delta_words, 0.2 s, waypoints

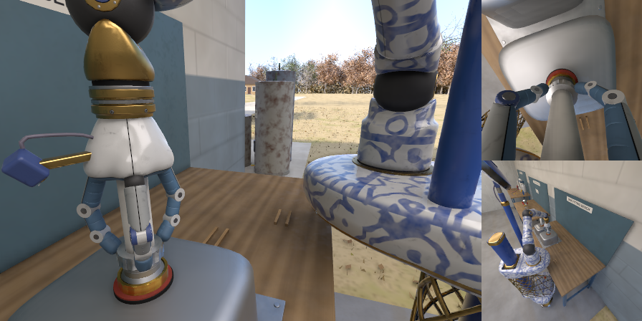R -119 173 262, 0 100 0, -43 0 90, 48, tips 0 -32 147, 29 15 147, -27 15 146. Base. Camera 349, 0 27 96, 100 0 0

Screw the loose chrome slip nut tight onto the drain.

R down 1 away 1 cw 29 close 14t500502500i497499500m501499500 B500500500
